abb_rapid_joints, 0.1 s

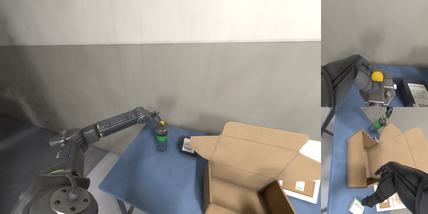R joints -2 86 -9 134 69 -44 -14, 420 -278 204, 29 -18 -94, 54 84 0, 48, tips 13 -2 104, 13 81 105, 5 36 63, -8 33 55, -18 33 50. L joints 41 71 -41 101 50 -48 86, 596 379 237, 41 -47 -78, -76 -65 0, 14, tips 13 -20 104, 13 -58 105, 5 -37 55, -8 -36 48, -18 -35 44. Torso joints 771. Base. Head 35 29. Camera 127 53 669, 72 51 -48, 58 -82 0
T_ROB_R: MoveAbsJ [-1.9,86.4,-9.1,133.7,68.7,-44.0,-14.4], vmax, fine, tool0;
T_ROB_R: g_MoveTo 47.9;
T_ROB_R: Set_thumb [12.6,-2.0,104.5];
T_ROB_R: Set_index [12.5,80.5,105.4];
T_ROB_R: Set_middle [5.2,36.5,62.7];
T_ROB_R: Set_ring [-8.4,33.3,55.1];
T_ROB_R: Set_little [-18.1,32.9,50.0];
T_ROB_L: MoveAbsJ [40.6,70.8,-40.9,101.0,50.4,-48.2,86.3], vmax, fine, tool0;
T_ROB_L: g_MoveTo 14.3;
T_ROB_L: Set_thumb [13.2,-20.5,104.1];
T_ROB_L: Set_index [12.9,-57.6,104.8];
T_ROB_L: Set_middle [5.3,-37.2,54.5];
T_ROB_L: Set_ring [-8.5,-35.5,48.4];
T_ROB_L: Set_little [-17.9,-34.7,44.1];
Set_torso [771.1];
Set_base [0.0,0.0,0.0];
Set_head [35.3,28.6];

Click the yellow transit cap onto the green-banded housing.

T_ROB_R: MoveAbsJ [-1.4,85.7,-9.2,133.7,68.6,-44.7,-14.7], vmax, fine, tool0;
T_ROB_R: g_MoveTo 47.3;
T_ROB_R: Set_thumb [12.9,-1.9,104.1];
T_ROB_R: Set_index [12.5,80.2,105.3];
T_ROB_R: Set_middle [5.3,36.5,62.8];
T_ROB_R: Set_little [-17.8,33.0,49.7];
T_ROB_L: MoveAbsJ [39.7,70.7,-41.2,100.6,49.7,-47.1,86.6], vmax, fine, tool0;
T_ROB_L: g_MoveTo 0.0;
T_ROB_L: Set_thumb [14.5,-36.8,100.0];
T_ROB_L: Set_index [14.9,-41.2,100.3];
T_ROB_L: Set_middle [5.3,-37.7,52.9];
T_ROB_L: Set_ring [-9.1,-36.0,47.6];
T_ROB_L: Set_little [-17.7,-35.0,42.8];
